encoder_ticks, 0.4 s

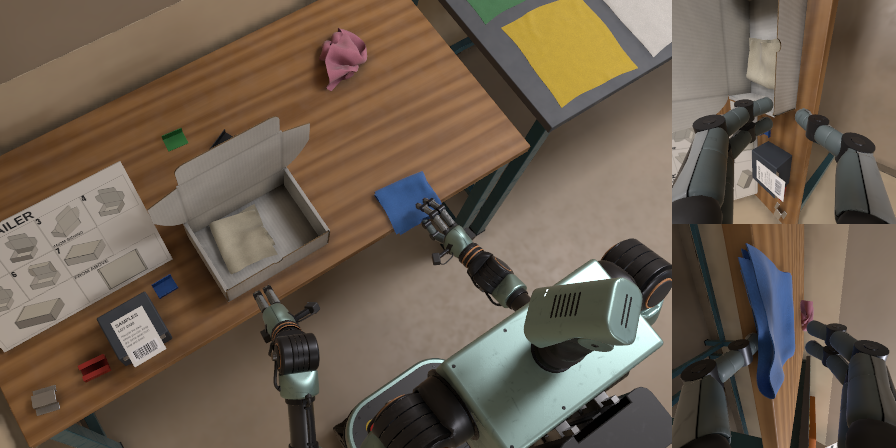R joints -24 -4 95 138 -10 -142, 480 -191 823, 97 10 -21, 21 -1 98, 46, tips 0 -32 146, 12 31 147, -12 30 147. L joints -16 36 138 26 -74 25, 450 271 976, 64 -13 -76, -77 -1 -64, 22, tips 0 20 145, 12 -19 146, -12 -19 146. Torso joints 761. Base. Camera 75 463 2476, 28 -25 -93, -56 -83 6
1770,2004,3124,3623,1933,428,46,0,-32,146,12,31,147,-12,30,147,1867,2453,3616,2346,1205,2333,22,0,20,145,12,-19,146,-12,-19,146,761,0,0,2048

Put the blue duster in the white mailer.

1772,2003,3111,3670,1924,376,31,0,-24,146,12,24,147,-12,23,147,1867,2453,3616,2346,1205,2333,23,0,21,145,12,-19,146,-12,-19,146,761,0,0,2048
